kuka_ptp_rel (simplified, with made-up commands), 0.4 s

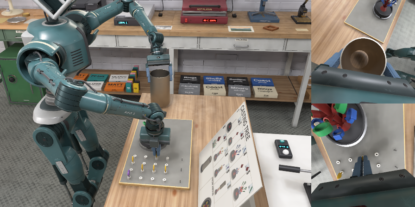R joints 97 51 -123 88 106 -57 -61, 491 -291 49, 0 17 -99, 100 0 0, 5. L joints 113 52 -131 111 -61 35 -37, 455 147 147, 14 -54 -83, -96 -26 1, 99. Torso joints 482. Base. Camera 631 -1253 866, -12 85 -52, 99 13 -2

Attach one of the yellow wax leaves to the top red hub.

R: PTP_REL {A1 0.31, A2 0.20, A3 0.05, A4 0.33, A5 -0.04, A6 -0.26, A7 0.16}
R: GRIP(0.4)
L: GRIP(86.0)
